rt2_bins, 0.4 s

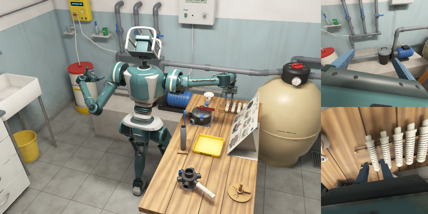R 386 -545 873, -2 0 -100, 3 -100 0, 33. L 213 536 1024, 97 -11 -20, -16 -94 -28, 110. Base. Camera -1525 -779 2058, 77 33 -55, 37 -93 -4

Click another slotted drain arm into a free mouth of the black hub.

0 131 130 98 128 126 129 178 128 128 128 128 128 128 0 128 128 128
